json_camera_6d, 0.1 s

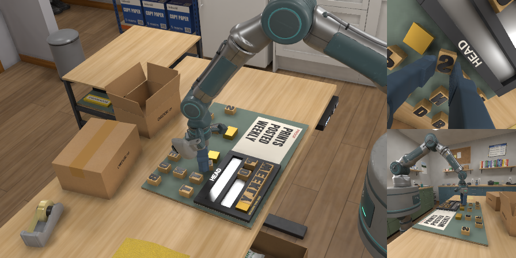R 33 120 1363, 10 78 62, 3 62 -78, 27. Base. Camera 982, -10 -78 -62
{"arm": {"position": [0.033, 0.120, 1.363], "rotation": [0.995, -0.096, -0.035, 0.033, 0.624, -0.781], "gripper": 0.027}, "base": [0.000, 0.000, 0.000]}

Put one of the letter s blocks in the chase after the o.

{"arm": {"position": [0.033, 0.106, 1.350], "rotation": [0.995, -0.089, -0.046, 0.019, 0.621, -0.784], "gripper": 0.017}, "base": [0.000, 0.000, 0.000]}
